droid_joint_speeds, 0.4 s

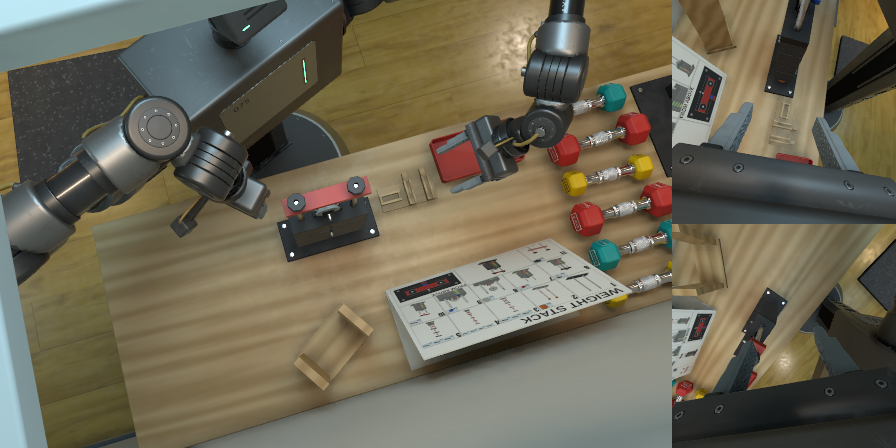R joints 156 32 -92 133 -68 62 90, 275 -174 433, 0 0 -100, -92 -39 0, 68. L joints 128 44 -125 111 -37 50 -119, 449 180 286, -27 -58 -77, -91 40 1, 72. Torso joints 699. Base. Camera 529 -188 1311, -14 12 -98, 65 76 0

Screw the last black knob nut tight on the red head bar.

[0.11, 0.34, 0.07, 0.30, 0.00, 0.16, 0.04, 0.28, 0.00, 0.00, 0.00, -0.01, 0.00, 0.00, -0.01, 0.35, 0.000, 0.000, 0.000, 0.000]
